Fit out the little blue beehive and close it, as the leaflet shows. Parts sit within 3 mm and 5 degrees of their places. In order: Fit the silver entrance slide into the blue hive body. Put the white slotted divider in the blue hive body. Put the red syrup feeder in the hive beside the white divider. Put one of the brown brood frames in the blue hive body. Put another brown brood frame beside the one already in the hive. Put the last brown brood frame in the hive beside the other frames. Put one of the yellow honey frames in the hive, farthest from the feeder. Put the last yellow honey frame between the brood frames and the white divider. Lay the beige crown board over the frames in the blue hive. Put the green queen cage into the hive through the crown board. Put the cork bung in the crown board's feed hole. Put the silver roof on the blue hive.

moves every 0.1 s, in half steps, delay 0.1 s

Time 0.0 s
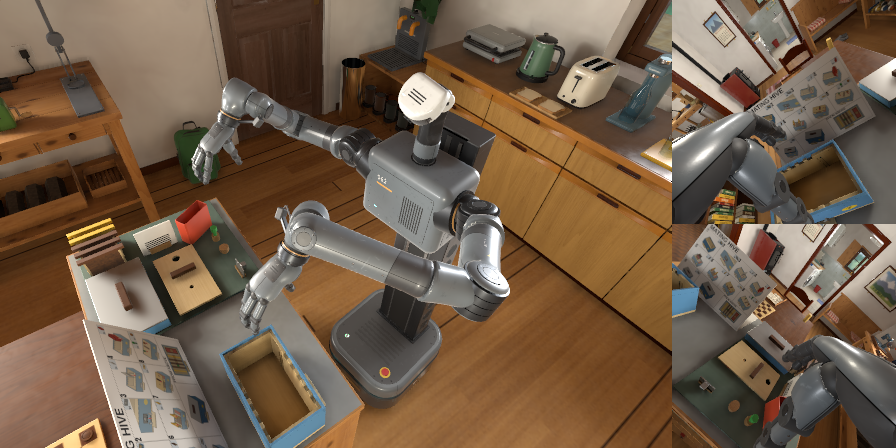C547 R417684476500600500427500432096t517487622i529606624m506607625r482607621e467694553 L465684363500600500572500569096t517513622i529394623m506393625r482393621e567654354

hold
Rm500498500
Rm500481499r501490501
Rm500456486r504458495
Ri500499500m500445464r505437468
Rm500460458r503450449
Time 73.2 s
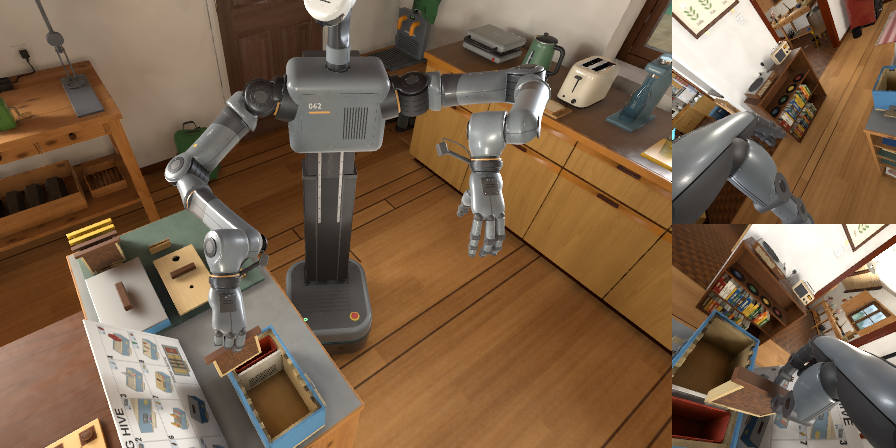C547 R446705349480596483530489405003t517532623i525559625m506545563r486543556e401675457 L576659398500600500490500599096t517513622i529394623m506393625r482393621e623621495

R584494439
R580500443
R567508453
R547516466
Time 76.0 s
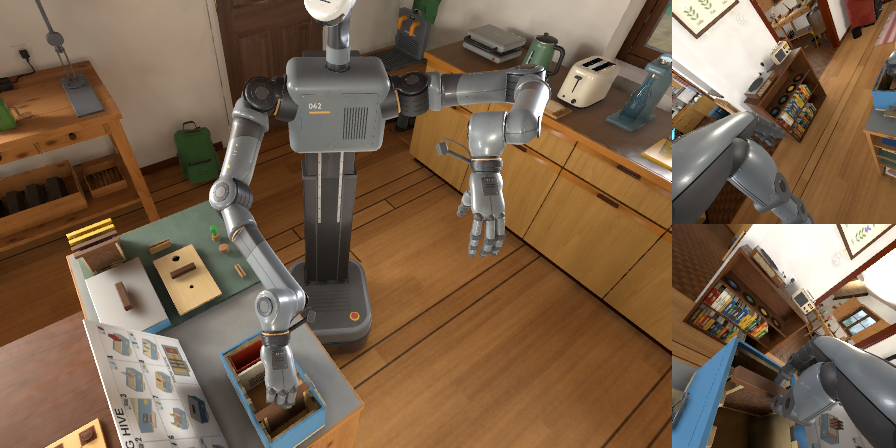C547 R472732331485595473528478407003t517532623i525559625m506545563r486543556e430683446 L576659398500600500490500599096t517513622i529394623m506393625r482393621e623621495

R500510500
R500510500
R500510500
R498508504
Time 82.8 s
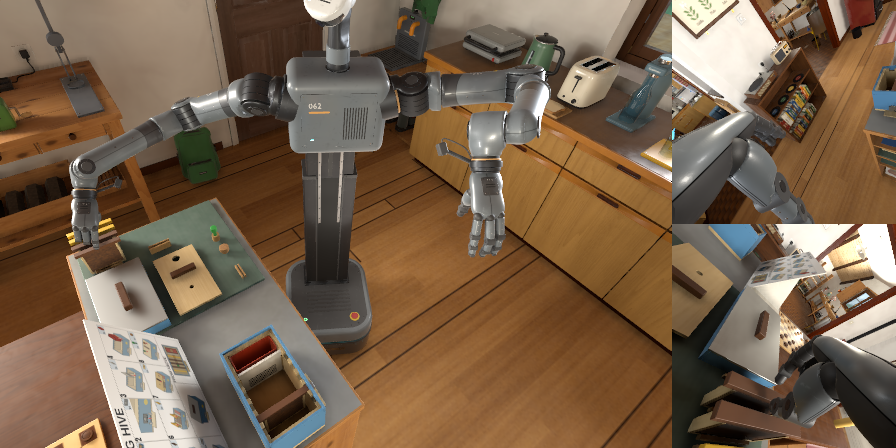C547 R315738450480596482531489406008t517529624i525564625m506544575r487540567e383674531 L576659398500600500490500599096t517513622i529394623m506393625r482393621e623621495

R500510500
R500512500
R500512500
R498510501
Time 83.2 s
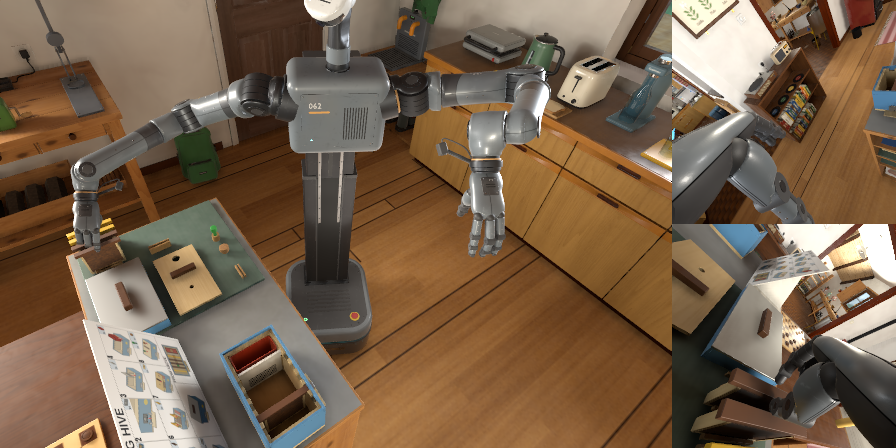C547 R315741450480596482531489406008t517529624i525564625m506544575r487540567e383675530 L576659398500600500490500599096t517513622i529394623m506393625r482393621e623621495

hold
hold
hold
Rt500504500i500495500
Rt500505500i499494500
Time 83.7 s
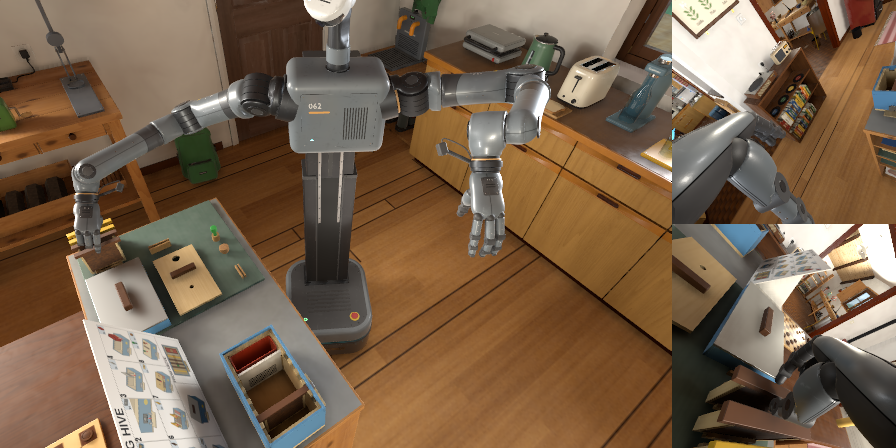C547 R315742450480596482531489406008t517529624i525564625m506544575r487540567e383675530 L576659398500600500490500599096t517513622i529394623m506393625r482393621e623621495

Rt500505500i499493500
Rt500501500i500497499
Rt501505498i500494497m500500499r500500499
Rt501509497i499491496m500500497r500500497
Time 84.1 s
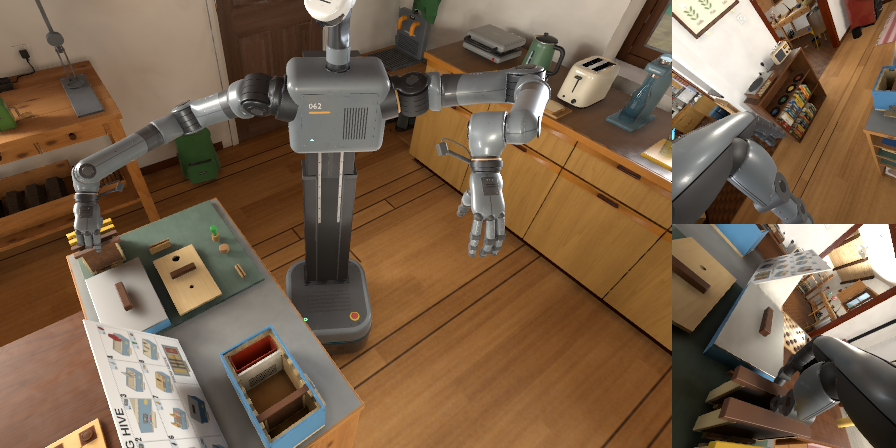C547 R315742450480596482531489406003t517532624i525560626m506544575r487540567e383675530 L576659398500600500490500599096t517513622i529394623m506393625r482393621e623621495

R500496500
R500484500m500500497r500500497
R503468498m500500497r500500497
R512446493m500500497r500500497e496472524
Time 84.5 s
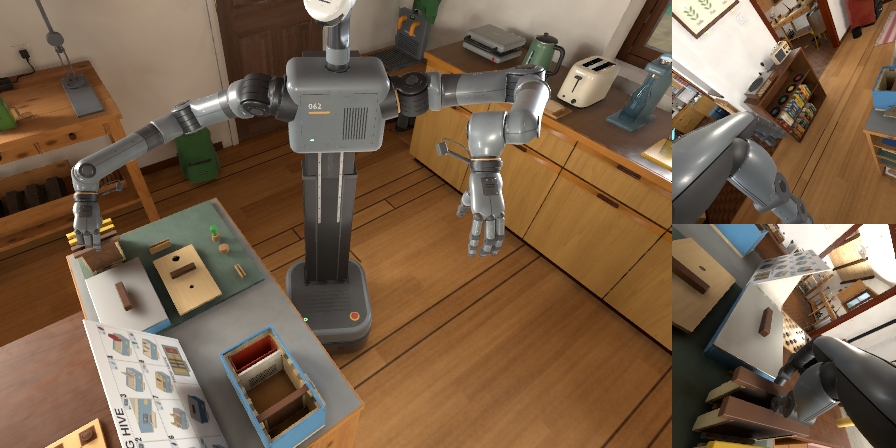C547 R315740450480596482531489406002t516532623i525559625m506544571r487540563e383674531 L576659397500600500490500599096t517513622i529394623m506393625r482393621e623621495

R528432483e495462532
R550440466m500500497r500500497e499470531
R569452451
R580460443
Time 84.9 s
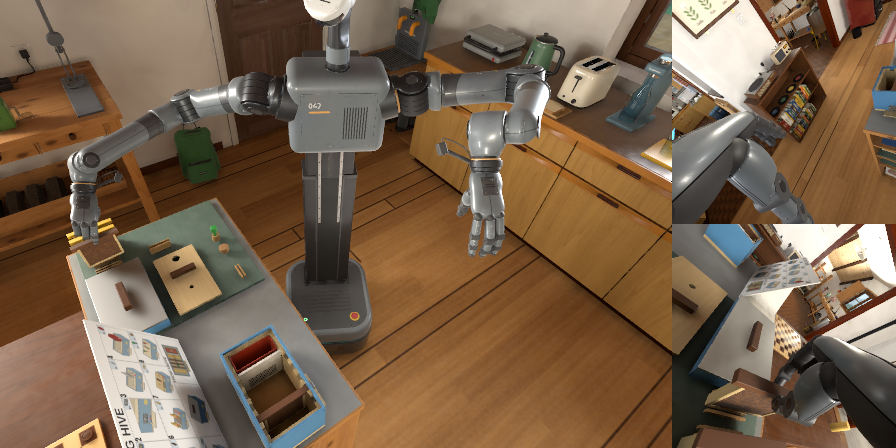C547 R322727444479596482531489405002t516533623i525559625m506544568r487540560e382667538 L576659398500600500490500599096t517513622i529394623m506393625r482393621e623621495

R584464439t502509498m500500497r500501498
R586464441
R584464442
R586464441t503508498m500501499r500501499
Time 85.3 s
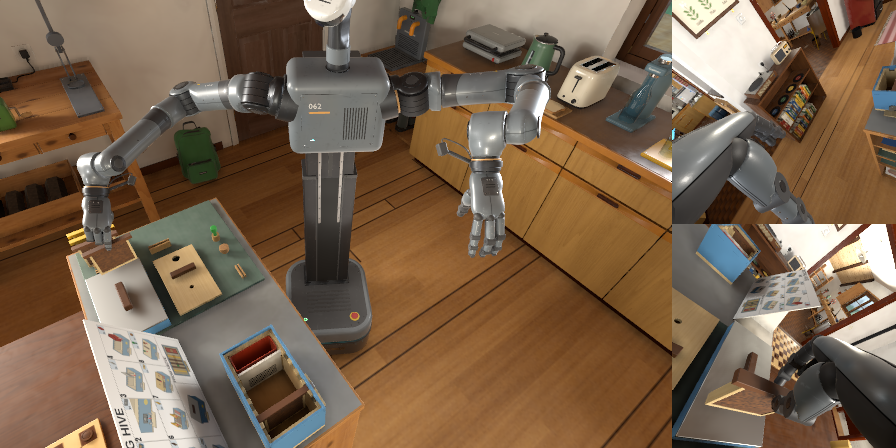C547 R338719433479596482531489406002t516533623i525559625m506544565r487541557e382664539 L576659397500600500490500599096t517513622i529394623m506393625r482393621e623621495

R584464442e485476481
R584466439
R584472439
R586478438
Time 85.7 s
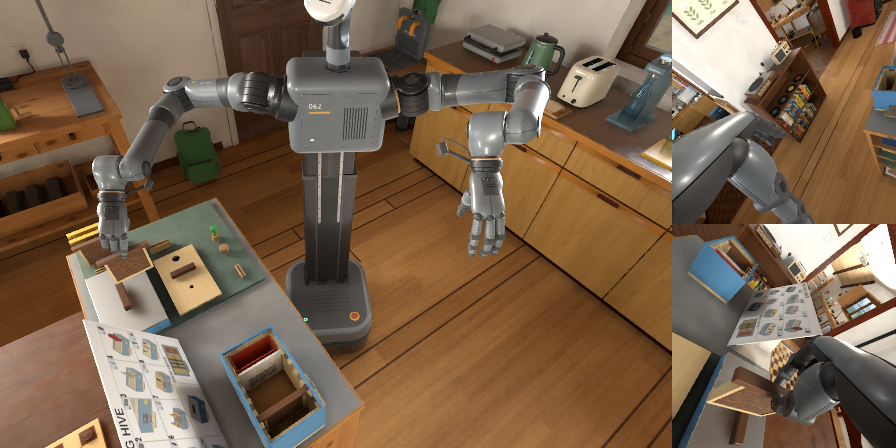C547 R359711417479596482531489406003t517533624i525559625m506545564r487542557e378658533 L576659398500600500490500599096t517513622i529394623m506393625r482393621e623621495

R586484438
R586488438
R587488437
R586488435502502499500
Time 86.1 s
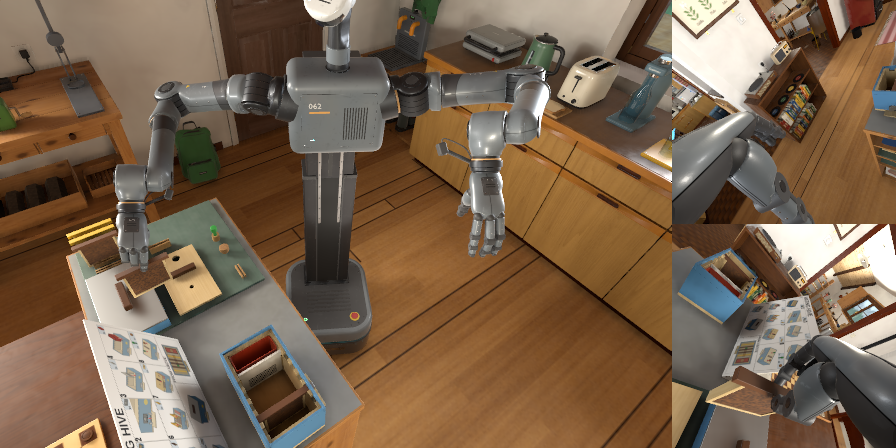C547 R378707403479596482531489406003t517533624i525559625m506545564r487542557e375658521 L576659398500600500490500599096t517513622i529394623m506393625r482393621e623621495

R586488435
R586488438499500498500
R586488438
R586488438
